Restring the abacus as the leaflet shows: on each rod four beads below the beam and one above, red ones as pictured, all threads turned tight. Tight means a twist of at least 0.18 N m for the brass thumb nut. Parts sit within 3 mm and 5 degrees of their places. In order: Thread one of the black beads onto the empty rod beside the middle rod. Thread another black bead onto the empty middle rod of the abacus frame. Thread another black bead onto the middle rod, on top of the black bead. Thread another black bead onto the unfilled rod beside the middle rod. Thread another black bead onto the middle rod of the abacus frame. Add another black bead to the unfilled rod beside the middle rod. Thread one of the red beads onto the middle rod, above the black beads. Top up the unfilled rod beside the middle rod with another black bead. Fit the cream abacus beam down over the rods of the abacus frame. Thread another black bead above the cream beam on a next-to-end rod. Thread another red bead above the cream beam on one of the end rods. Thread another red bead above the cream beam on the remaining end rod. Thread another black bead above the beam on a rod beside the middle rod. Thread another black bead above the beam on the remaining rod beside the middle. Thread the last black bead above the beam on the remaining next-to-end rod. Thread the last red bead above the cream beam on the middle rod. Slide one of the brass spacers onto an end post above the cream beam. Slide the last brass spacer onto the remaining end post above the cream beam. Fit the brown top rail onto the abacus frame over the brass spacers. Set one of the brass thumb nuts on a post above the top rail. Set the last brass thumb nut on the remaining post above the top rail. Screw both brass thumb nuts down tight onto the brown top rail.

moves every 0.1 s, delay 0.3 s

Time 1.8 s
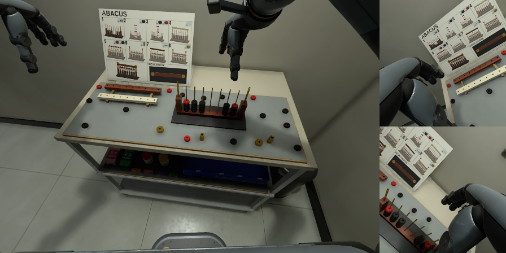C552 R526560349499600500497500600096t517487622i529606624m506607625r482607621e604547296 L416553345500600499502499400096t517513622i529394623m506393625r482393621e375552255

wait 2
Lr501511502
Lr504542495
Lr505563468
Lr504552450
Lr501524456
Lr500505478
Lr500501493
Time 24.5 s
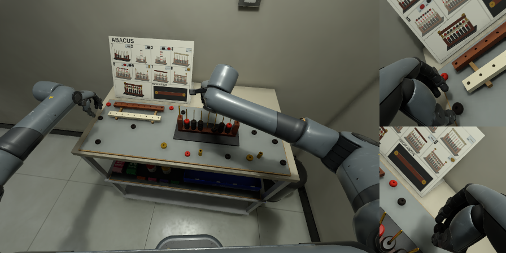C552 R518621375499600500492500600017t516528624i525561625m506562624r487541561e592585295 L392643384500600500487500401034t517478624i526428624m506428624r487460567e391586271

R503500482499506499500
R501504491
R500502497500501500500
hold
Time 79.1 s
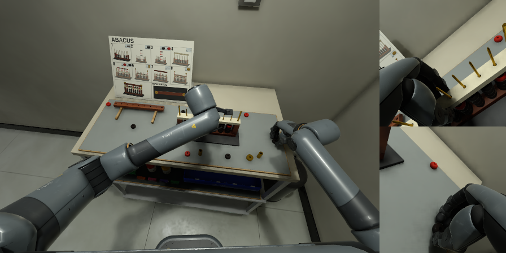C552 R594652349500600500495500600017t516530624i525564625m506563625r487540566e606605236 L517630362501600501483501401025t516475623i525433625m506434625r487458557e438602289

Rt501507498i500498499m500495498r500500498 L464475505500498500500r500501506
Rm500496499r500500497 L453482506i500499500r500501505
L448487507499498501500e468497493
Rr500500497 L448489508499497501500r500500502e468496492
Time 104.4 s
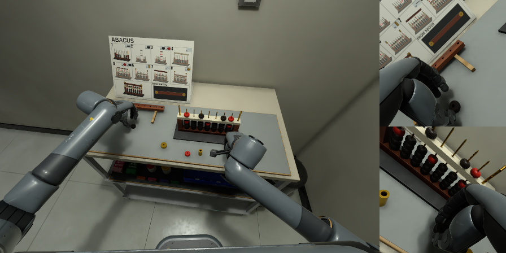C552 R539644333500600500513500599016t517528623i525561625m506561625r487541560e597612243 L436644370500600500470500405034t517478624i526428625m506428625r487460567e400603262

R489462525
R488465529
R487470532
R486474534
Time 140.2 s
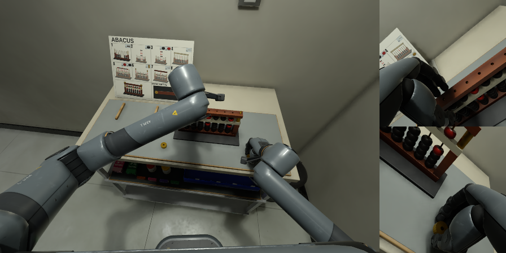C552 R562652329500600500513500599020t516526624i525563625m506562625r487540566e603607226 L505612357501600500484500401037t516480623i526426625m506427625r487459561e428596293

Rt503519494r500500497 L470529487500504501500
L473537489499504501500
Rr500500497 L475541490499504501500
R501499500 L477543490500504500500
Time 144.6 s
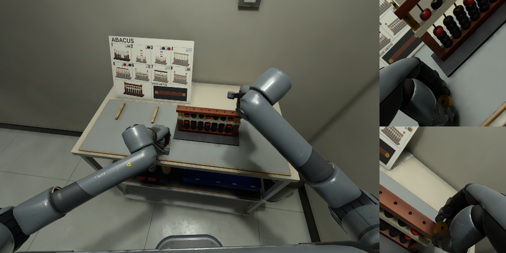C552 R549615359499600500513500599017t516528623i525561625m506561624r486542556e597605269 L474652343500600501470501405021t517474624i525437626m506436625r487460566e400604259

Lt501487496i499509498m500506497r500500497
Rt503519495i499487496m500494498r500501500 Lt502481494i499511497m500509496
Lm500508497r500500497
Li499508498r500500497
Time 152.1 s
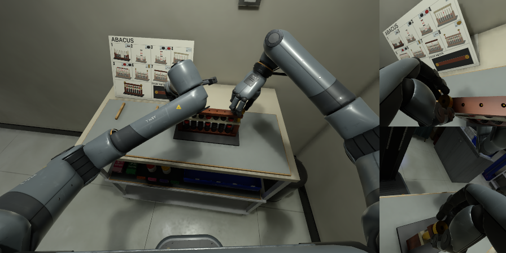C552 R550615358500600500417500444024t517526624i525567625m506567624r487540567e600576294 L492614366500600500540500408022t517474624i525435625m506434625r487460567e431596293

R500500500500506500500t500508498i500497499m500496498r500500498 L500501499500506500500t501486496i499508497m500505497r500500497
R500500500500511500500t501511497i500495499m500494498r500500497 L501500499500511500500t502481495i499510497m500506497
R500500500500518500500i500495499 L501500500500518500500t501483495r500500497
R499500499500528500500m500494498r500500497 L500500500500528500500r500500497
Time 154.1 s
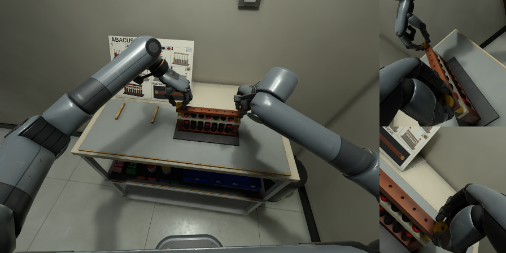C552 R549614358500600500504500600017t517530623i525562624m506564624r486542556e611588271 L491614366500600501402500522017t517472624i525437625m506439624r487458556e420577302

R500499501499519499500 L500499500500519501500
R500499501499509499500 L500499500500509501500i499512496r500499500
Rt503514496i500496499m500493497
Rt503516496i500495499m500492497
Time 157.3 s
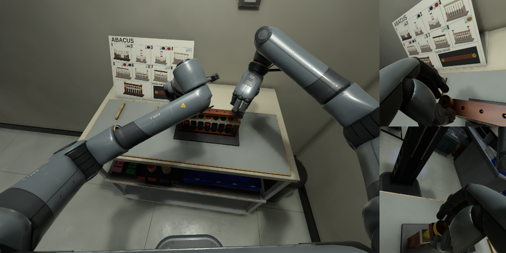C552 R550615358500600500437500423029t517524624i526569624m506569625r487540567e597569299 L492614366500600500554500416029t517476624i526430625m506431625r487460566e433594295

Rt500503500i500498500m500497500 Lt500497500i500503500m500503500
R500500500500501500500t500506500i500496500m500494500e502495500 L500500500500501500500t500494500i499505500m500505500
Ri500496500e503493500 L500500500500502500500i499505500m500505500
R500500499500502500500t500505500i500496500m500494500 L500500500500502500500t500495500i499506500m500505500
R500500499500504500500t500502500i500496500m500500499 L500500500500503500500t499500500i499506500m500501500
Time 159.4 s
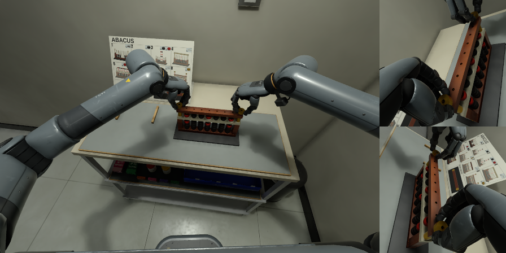C552 R549615358501600499422501562016t517531624i525562625m506565625r487540559e621563272 L491615366500600500416500445016t518470623i525438624m506436625r487459558e408583292

R500501502500542500500 L500499502499542500500
R500500502501542500500r500501499 L500499502500542500500
R501500502501542500500 L501499502500542500500
R501500502500542500500e477517526 L501499501499542501500t499485495r500499499
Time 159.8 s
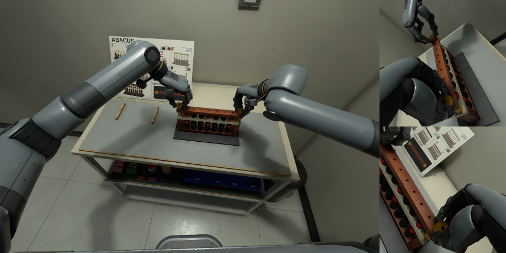C552 R549615358500600499473501596016t517531623i525562625m506565625r487542557e621568271 L491615366500600500400500505016t518470624i525437624m506437625r487458557e415577300

R501500502500540500500e476511528 L501499501499541501500
R501500502500530500500 L502499501500531501500
R501500501500518500500 L502499500500519501500
R501500500500508500500 L502498500500509501500
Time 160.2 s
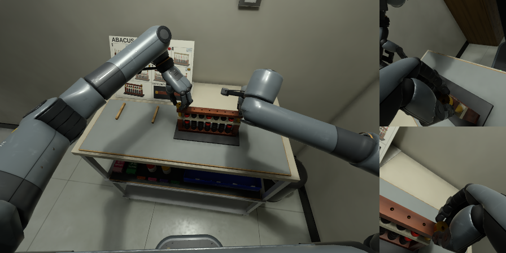C552 R549615358500600500536500593016t516531623i525562625m506565625r486543556e613577279 L491615366501600500422500563016t518469624i525437625m506436625r487458557e432570308

hold
hold
Rt502512497i500496499m500493498 L501498500500499500500t498488496i500506498m500506497
R501499500499497500500t501504499i500499499m500498499 L501498500500497500500t499496499i500502499m500502499
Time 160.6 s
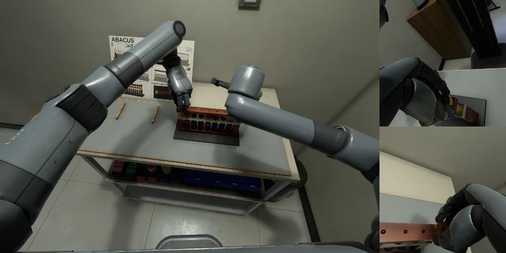C552 R549615358500600500563500578016t516530623i525561624m506564625r486543556e606580285 L491614366500600500446500584016t518470624i525437625m506436625r486457556e443565311

R501498500500491500500t500499500i500501500m500501500 L501497501500490500500t500501500i500499500m500499500
R501497500500483500500t499499500i500501500m500501500 L500496501500482500500t501501500i500499500m500499500
R501497499500470500500t499499500i500502500m500502500 L500496500500470501500t500502500i500499500m500499500
R500499499500459500500t499499500i500503500m500503500e528477474 L500498499500458501500t500503500i500499500m500498500
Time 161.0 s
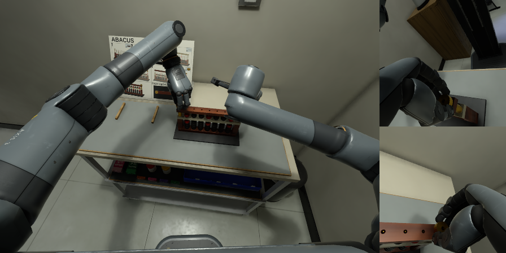C552 R549614358500600500562500579017t516530624i525562625m506565625r486543556e607580285 L491614366500600500445500583017t518470624i525437624m506436625r486457556e442565310

R500500498500454500500t499497499i501506500m500505500r500499502 L500499499500453500500t500505500i500496500m500496500r500501502
R500499498500452500500t500497499m500503500r500499505 L500500499500451499500r500501505e454518476
R500499498500453500500r500498506 L500500499501452499500t499503500i500497500r500501505
R501500499500453501500t501499500r500498506 L500501499501451499500t499501500r500501505
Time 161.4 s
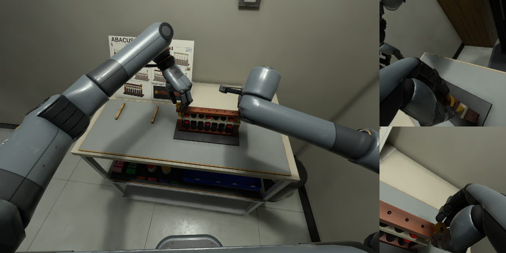C552 R549614358500600500525500597023t516526624i525564624m506567625r486543556e614574278 L491613366499600500415499553022t518472624i525433625m506434625r486457556e428571307

R501499499500453501500r500499505 L501501499500452499500r500501505
R501498500500454501500r500500504 L501500499500453499500r500501505
R501499500500454501500 L501500499500453499500
R501500500500453501500 L502501500501452499500
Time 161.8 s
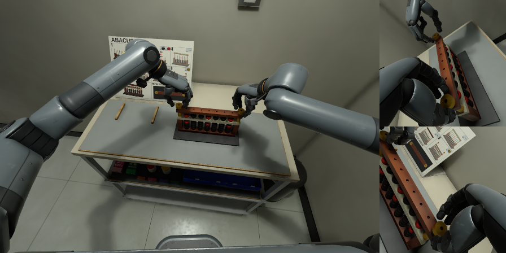C552 R549614358501600499456501590029t516524623i526569624m506570625r487540562e622563270 L491614366499600500401499484030t517476624i526430625m506430625r487459561e411578297

R500499500500453500500 L502501500501452500500
R500499500500453500500 L501500500501452500500
R500500500499452500500 L501501500500451500500
R500500500499453500500 L501501501500452500500
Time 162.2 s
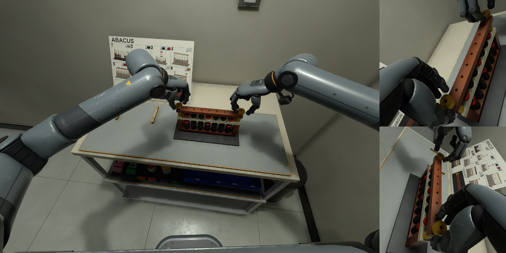C552 R550614358501600500409501541029t517524623i526569624m506570625r487540566e620561275 L491614365500600499435500424030t517476624i526430625m506430625r487460566e407583291

R499500500499452500500 L501501501501451501500
R499500500499453499500 L501501501501452501500
R499501500499464499500 L501501500500463501500
R500502500499475500500 L501502499500475501500
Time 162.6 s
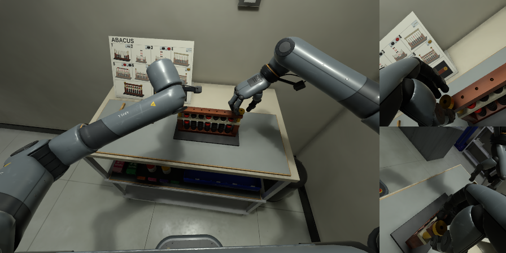C552 R550614358500600501404500473029t517524623i526569624m506570625r487540566e610566288 L491614366501600499501499400030t517476624i526430625m506430625r487460566e417590293

R500502499500487500500 L500502499500486501500
R499500499500495499500
hold
hold
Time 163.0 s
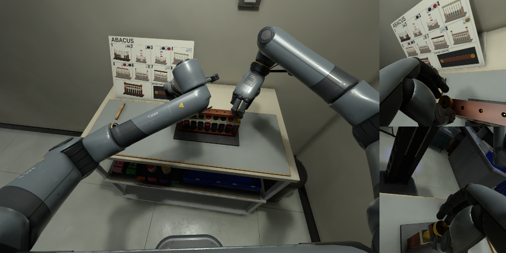C552 R550615358499600500432499427029t517524623i526569624m506570625r487540566e599567298 L492614366501600500553500415030t517476624i526430625m506430625r487460566e432592296

R500500500500501500500t500501500i500498500m500497499 L500500500500501500500t500497500i500503500m500503500
Rt500504500i500496500m500494499 Lt500494500i499506500m500506500
R500500500500502500500i500496500m500495500 L500500499500501500500m500506500
R500500500500502500500t500504500i500496500m500496500 L500500499500502500500t500495500i499506500m500506500
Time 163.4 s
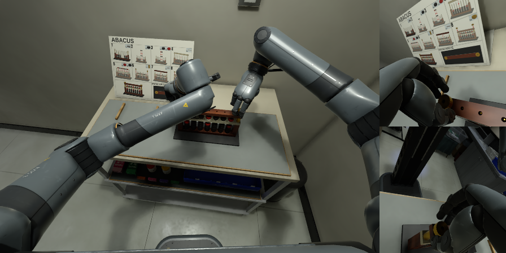C552 R550615358500600500435500424029t517524623i526569624m506570625r487540566e598567299 L492615366500600500557500418030t517476624i526430625m506430625r487460566e434593297

R500500500500504500500t500503500i500496500m500501500 L500500500500504500500t500500499i499506500m500502499
R500500500500506500500t500503500i500496500 L500500500500507500500t500499500i500502500m500503499
R500500500500511500500t500499500i500501500m500499500e509498494 L500500499500512500500t500492498i500503499m500505498r500500499e487497499
R500500500501517500500t501505499i500498499m500495499r500500499 L500500499500517500500t501486496i500505497m500507497r500500497
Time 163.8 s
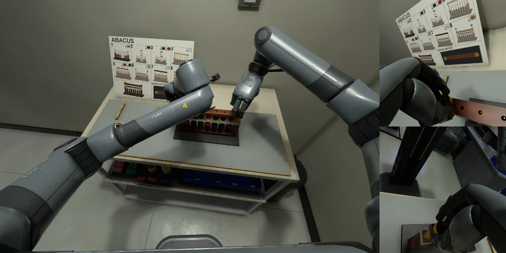C552 R550615358500600500434500425021t517528623i525565624m506566625r487540566e598567299 L492615366500600500556500417020t517471624i525436625m506435626r487460566e433593297

R500500499501527500500t501510497i500495498m500493498r500500497 L500499499500527500500t500488497
R499500499500536501500t501508498i500495499m500494498 L499499499499535500500i500506498r500500497
R499500500500539501500t501509498r500500497 L499499499500539500500t500488497m500507498r500500497
R500499500500540501500t501510498i500495499m500494498r500500497e526493471 L499499500500540500500t500487496i499507498m500508497e468490491
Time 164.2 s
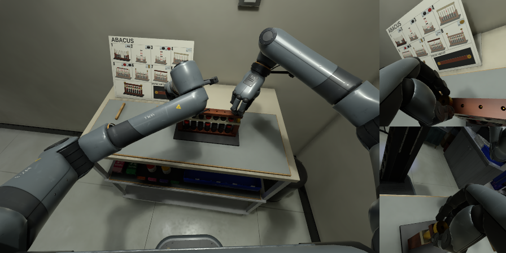C552 R550615358501600500422500437020t517529623i525564625m506566625r487540566e602566296 L492615366500600500540500409017t518470624i525437625m506436625r487460565e428592296

R500499500501540501500t501511497i500494498 L499499500500540500500t500485496i499508498m500509497r500500497
R499500500501540501500t501513496i499493498m500493497r500500497 L499499500500540500500
R499500501500540501500 L498499500500540499500r500499497
R499500501500540501500r500501497 L498499500499540499500t500485495
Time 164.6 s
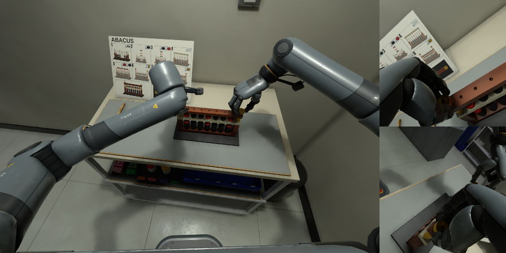C552 R550615357501600500401501488018t517530623i525563625m506565625r487540562e612566285 L492615365499600500486500401017t518470623i525437625m506436625r487459561e415589292

R499500501501540501500 L498499501499540500500
R499500501500539501500 L498499501500540500500m500510496r500499498
R499500501500539501500r500501498 L498499501500540500500
R499500501500540500500 L498499502499540500500
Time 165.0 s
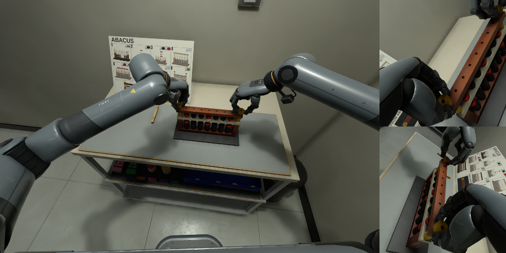C552 R549615358500600499412501547017t517530623i525563624m506564624r487541559e620561274 L491615365500600500433500426016t517469623i525437625m506436625r487459558e407583291

R499500501500540500500 L498499502499540500500
R500500502501540500500 L498499502499540500500
R500500502501540500500 L499499502500540500500
R500500502500540500500 L499499502500540500500
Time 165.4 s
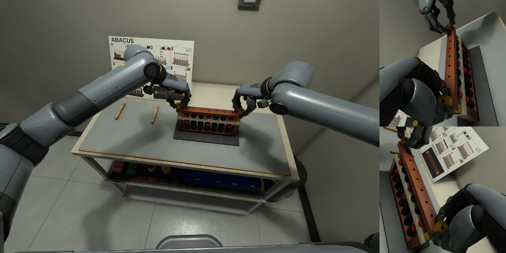C552 R549615358500600499453501588017t517530623i525563624m506564624r487542557e622562270 L491615365499600500403500477016t517469623i525437625m506436625r486458556e409577296

R500500502500540500500 L499499502499540501500
R500500502500541500500e476519526 L500499502499541501500
R501500502500540500500 L500499502500540501500
R501500502499538499500 L500499502500538501500
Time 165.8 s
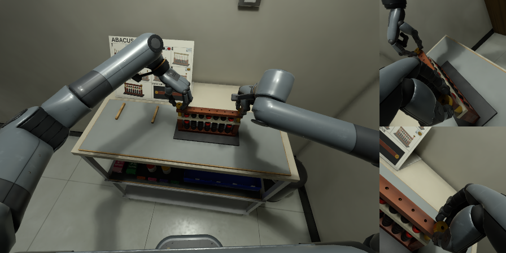C552 R549615358499600500510500599017t517530623i525563624m506564624r486542556e617571275 L491615366501600501406500535016t517469623i525437625m506436625r486458556e421573304

R501500502499529499500 L500498501500529501500
R501500501499518499500 L500498501500518501500
R500499501500508499500 L500499501500509501500
hold
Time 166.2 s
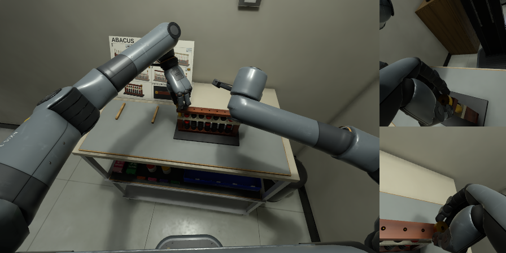C552 R549615358499600500564500577017t516530623i525562624m506564624r486542556e606580286 L491615366501600500442500581016t517469623i525437625m506436625r486458556e440565311

Rt502512497i500496499m500495499r500501500
R501500500499500500500t502514496i500495498m500494498
hold
Rt502510497i500496498m500495498 Lt500489497i500507498m500507497
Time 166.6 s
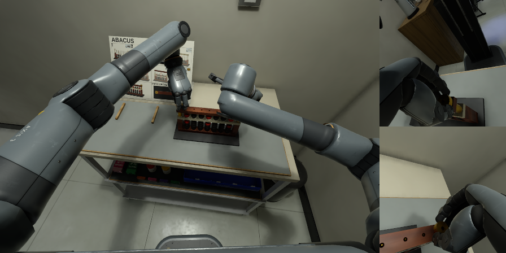C552 R549615359500600501576500565017t516530623i525562624m506564624r486542556e602582288 L491615366501600500457500590016t517469623i525437625m506436625r486458556e446562311

R501499501500499500500t500503500i500498500m500498500 L500498501500499501500t500496499i500502499m500503499
R501499501500497500500t500499500i500500501m500501500 L500498501500497501500t500501500i500499500m500499500
R500498500500491500500t500499500i500501500m500502500 L500497500500490500500t500501500i500499500m500499500
R500497499500483500500t500499500i500502500m500503500 L500496500500482500500t500502500i500499500m500499500
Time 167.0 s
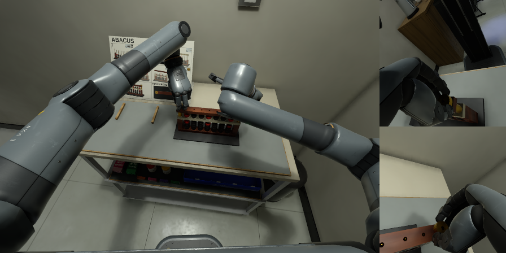C552 R549615358500600500576500565017t516530623i525562624m506564624r486543556e602582288 L491615366500600500457500590016t517469623i525437625m506436625r486458556e447562311

R500498499500469500500t500499500i500503500m500503500e525483482 L500497500500469500500t500502500i500498500m500498500e461513493
R499499499500456500500t500497500i500504500m500503500 L500499499500457500500t500505500i500495499m500496499r500501502
R499499498500451500500 L500499499500451500500i500495499r500501505
R500499497500450500500t499498499 L500500499500450499500m500498499r500500506
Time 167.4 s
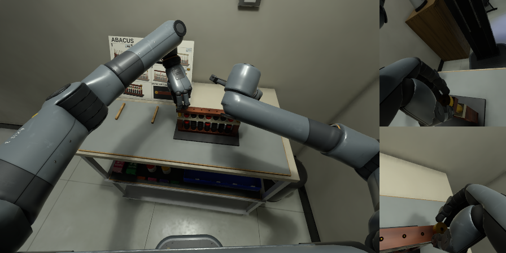C552 R549614358500600500566500575021t516527623i525563624m506566625r486543556e605580286 L491614366500600500444500583021t518471623i525434625m506433626r486458556e441564310

R500500497500450500500t500500499i500502500m500501500r500498503e522470475 L500500499501450499500t499501500i500499500r500501506
R501500498500450501500t500501500i500502500r500497506 L500500499501450499500i500501500r500501505
R501499500500452501500t501500501r500497507 L500500499500452499500r500501504
R501499500500455501500i500501500r500499506 L501501499500454499500
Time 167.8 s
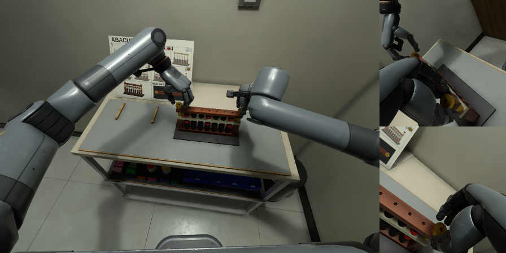C552 R549614358501600500503500600027t516524623i525567624m506569625r486543556e618570275 L491613366499600500404499529030t517476623i526429624m506430625r487459561e420572303

R501499500500457501500r500500504e499484507 L502501499501456499500
R501500501500457500500r500500503 L501501500501457499500
R501499501500455500500r500500502 L501500500500455500500
R500499500499453500500 L502501500500453500500
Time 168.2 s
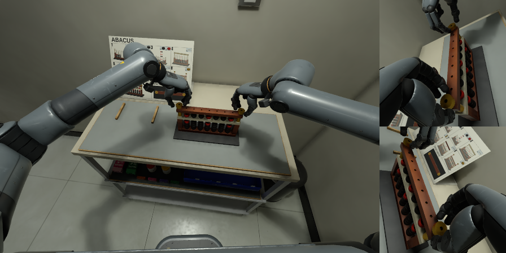C552 R549614358501600500437501577029t517524624i526569624m506570625r487540563e622559271 L491613366499600499409499458029t517476623i526430624m506430624r487460566e407577294

R500499499499450500500 L502501501501450500500
R500500499499450500500 L501501501501450500500
R499500500498450500500 L501501501500450501500
R499500500498449499500e466499538 L501501501500450501500e542507515
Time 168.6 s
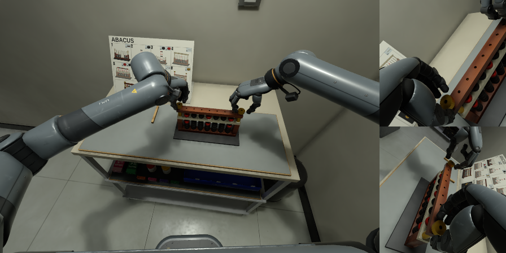C552 R550614358501600501402501521029t517524624i526569624m506570625r487540566e618560279 L491613365500600499455499411029t517476623i526430624m506430624r487460566e408583292

R499501500499455499500 L500501500500456501500
R500501500499467500500 L500502500500468501500
R500502499499481499500 L500502499500481502500
R500501499500492499500 L501501499500491502500
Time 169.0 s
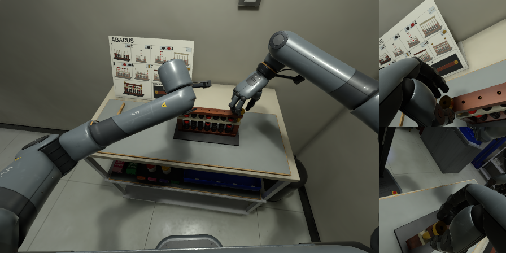C552 R550614357500600500414500449029t517524624i526569624m506570625r487540567e605564293 L492614366501600499527499404029t517476623i526430624m506430624r487460566e422588296

hold
hold
R499500500
hold
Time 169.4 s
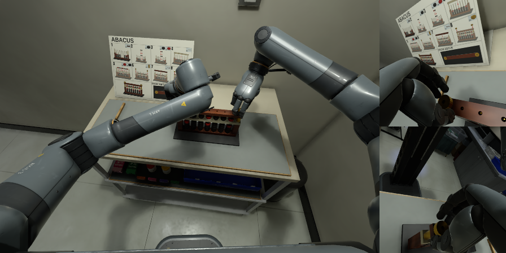C552 R550615358500600500435500424029t517524624i526569624m506570625r487540567e599564299 L492614366500600500557500418029t517476623i526430624m506430624r487460566e431590298

hold
L500499499
hold
hold
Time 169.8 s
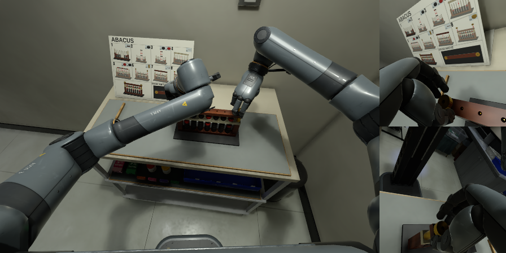C552 R550615358500600500435500424029t517524624i526569624m506570625r487540567e599564299 L492615366500600500557500418029t517476623i526430624m506430624r487460566e432590298

hold
Rt500506500i500496500m500495500 L500500500500501500500t500496500i500504500m500505500
R500500500500501500500
Ri500496500m500495500 L500500500500501500500t500496500i500504500m500505500
R500500500500502500500t500505500i500496501m500499500 L500500500500502500500t500496500i500504500m500505500
R500500500500504500500t500500499i500496500 L500500500500504500500i500504500m500499500
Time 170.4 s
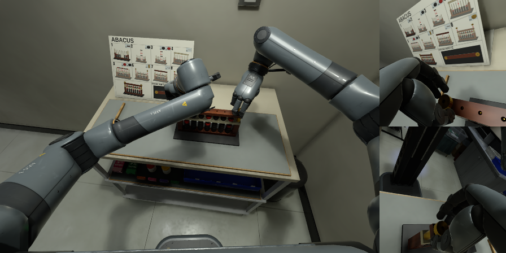C552 R550615358500600500435500424027t517525624i525568624m506569625r487540567e599564299 L492614366500600500557500418028t517475623i526431624m506431624r487460566e432590298

R500500500500506500500i500495500 L500500499500506500500t500501500i500504500m500499500
R500500500500511500500t500505499i500498499m500496499 L500500499500511500500i500504500
R500499500500518500500t501512498i500496499m500494498r500501498 L500500500500518500500t500495499i500502500m500505499
R500499500500528500500t502517496i500494498m500492497r500500497e520497482 L499501500500527500500t501489498i500504499m500507498r500500497e472495493
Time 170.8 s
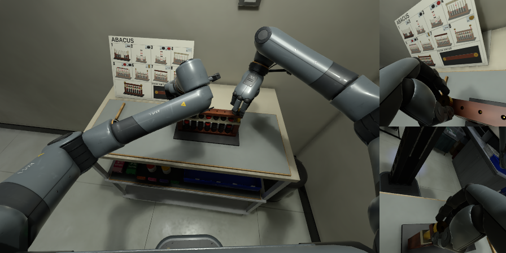C552 R550615358500600500432500426020t517529624i525564625m506566625r487540567e599564299 L492614366500600500554500416020t517471624i525436624m506435625r487460566e431589298

R500500499500535501500t502517495i499492497m500491496 L499500499500535500500
R499500499501538501500i499491497r500500497 L498500499500539500500t501489497i500504498r500500497
R499499500501540501500r500500497 L498500499500540500500t500488497i500505498m500506498r500500497
R499499500500540501500r500500497e523489472 L498500500499539500500t500486496i500506498r500500497
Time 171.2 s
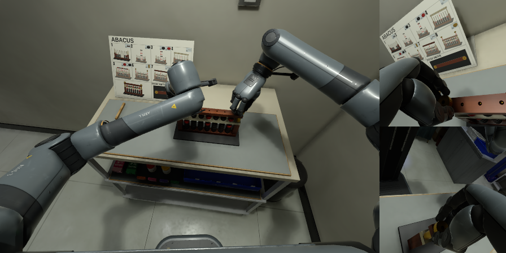C552 R550615357501600499415500448017t517531624i525563625m506566625r487541565e605564294 L492615366500600500529500404018t517471624i525437625m506436624r487460566e423589296

R499499500500539501500 L498500500499539499500t500486496i499507498m500507497r500500497
R499499501501539501500r500500497 L498500500500540499500r500500497
R499499501501540500500 L498500501500541500500
R500499501500540500500 L498500501500540500500r500499498
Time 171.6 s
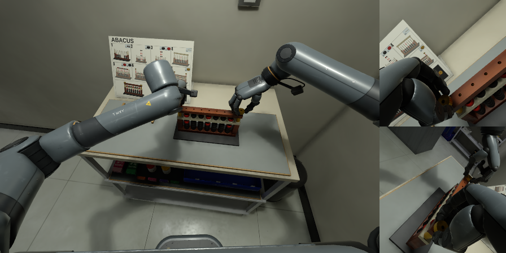C552 R550615357500600499400500504016t516531623i525563625m506565625r487540561e615561282 L492615365499600500472500404017t517470623i525437624m506436625r487460561e411585293

R499499501500539501500r500501498 L498500502499539499500
R499500501501540501500 L498500502499540500500
R499500502501539501500 L498499502500540500500r500499499
R499500502500540501500r500502499 L498499502500540500500
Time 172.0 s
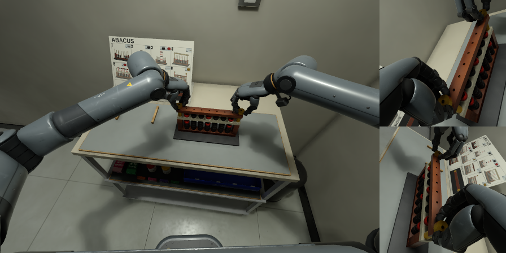C552 R549615357501600499419501559016t517531623i525563625m506565625r487540559e621556273 L491615365499600500422500437017t517470623i525437624m506436624r487459558e405579292

R499500502500540500500 L498500502499539500500
R500500502500540500500 L499500502499540500500
R500500502501539500500e486519519 L499499502499540500500
R501500502501540500500 L500499502500541500500
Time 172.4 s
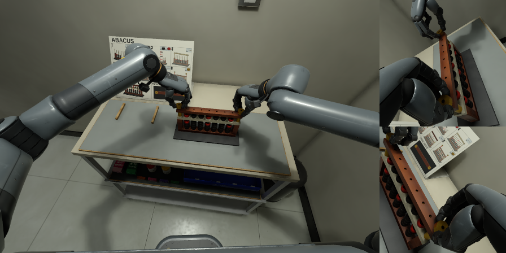C552 R549615358500600499466501594016t517531623i525563625m506565625r487542557e622559271 L491615365500600501400500491017t517470623i525437624m506436624r487458557e410574298

R501499503500540500500 L500499502500540501500
R501499502499541500500 L500499502500540501500
R501500502500538500500e473516526 L501499502499538501500
R501499502500528499500 L501499501500529501500
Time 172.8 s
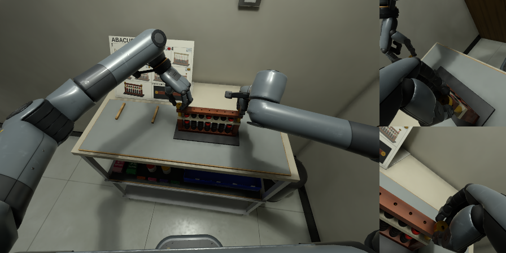C552 R549615358499600500525500597016t517531624i525563625m506565625r486543556e616568278 L491615366501600500413501549017t517469623i525437624m506436624r487458557e425570306

R501499501500518499500 L501499501500518501500
R501499501500509499500 L501499500500509501500
L501499500
hold
